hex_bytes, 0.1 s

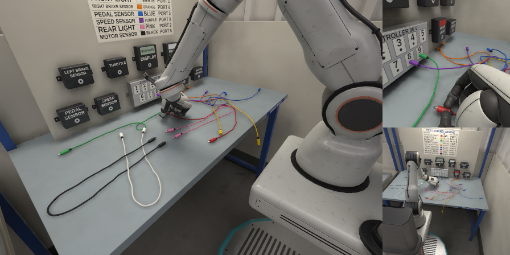R -127 413 813, -42 86 29, 55 -1 84, 0, tips 25 53 154, 26 78 156, 9 64 89, -14 60 80, -31 59 73. Base. Camera 422, -1 52 86, 100 2 0

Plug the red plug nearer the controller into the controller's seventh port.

8AB85A79B7077E67AEFFF7FA7E68137FA8208138008097F280180D7FA800800800800800800
